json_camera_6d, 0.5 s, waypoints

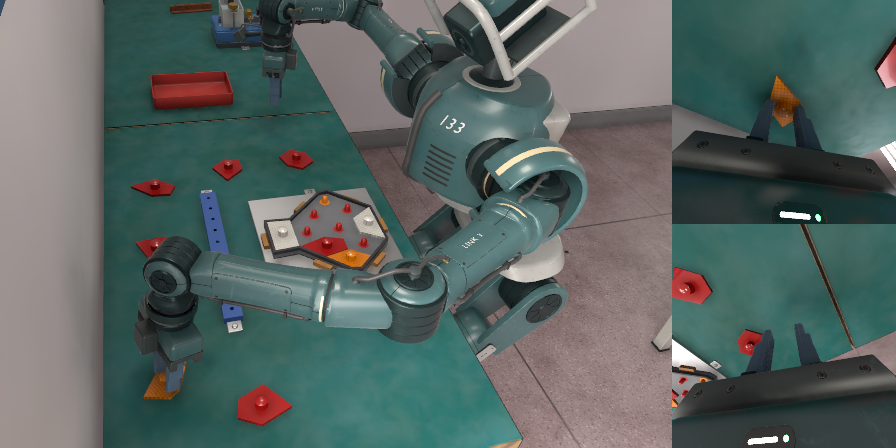R -140 -297 1348, -8 76 65, 6 -64 76, 30. L -250 222 856, -21 81 56, 59 55 -58, 28. Base. Camera 762, 8 -76 -64
{"right": {"position": [-0.140, -0.297, 1.348], "rotation": [-0.995, -0.097, -0.006, 0.058, -0.644, 0.763], "gripper": 0.030}, "left": {"position": [-0.250, 0.222, 0.856], "rotation": [0.779, -0.210, 0.592, 0.593, 0.555, -0.584], "gripper": 0.028}, "base": [0.000, 0.000, 0.000]}

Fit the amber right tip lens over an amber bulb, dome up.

{"right": {"position": [-0.139, -0.297, 1.348], "rotation": [-0.996, -0.092, -0.004, 0.056, -0.643, 0.764], "gripper": 0.030}, "left": {"position": [-0.250, 0.222, 0.856], "rotation": [0.779, -0.209, 0.591, 0.593, 0.555, -0.584], "gripper": 0.000}, "base": [0.000, 0.000, 0.000]}
